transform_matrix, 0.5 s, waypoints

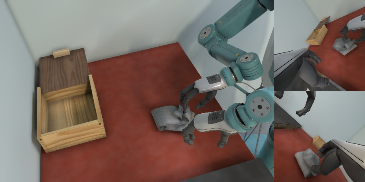R 459 -26 889, 47 -2 -88, 88 -5 47, 38, tips 15 20 124, 21 74 125, 4 74 125. L 490 164 962, 0 0 -100, -88 47 0, 60, tips 15 -9 124, 21 -84 125, 4 -84 125. Base. Camera 696 521 1575, -7 -69 -72, -98 19 -9
right matrix: 0.052 0.879 0.473 0.459 0.999 -0.047 -0.022 -0.026 0.003 0.474 -0.881 0.889; gripper: 0.038; thumb: 0.015 0.020 0.124; index: 0.021 0.074 0.125; middle: 0.004 0.074 0.125
left matrix: -0.468 -0.884 0.001 0.490 -0.884 0.468 0.003 0.164 -0.003 0.000 -1.000 0.962; gripper: 0.060; thumb: 0.015 -0.009 0.124; index: 0.021 -0.084 0.125; middle: 0.004 -0.084 0.125
base: 0.000 0.000 0.000

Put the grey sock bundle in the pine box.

right matrix: -0.220 0.938 0.269 0.462 0.975 0.213 0.056 -0.026 -0.005 0.275 -0.962 0.921; gripper: 0.096; thumb: 0.015 -0.012 0.123; index: 0.021 0.102 0.125; middle: 0.004 0.106 0.125
left index: 0.021 -0.083 0.125; middle: 0.004 -0.085 0.125
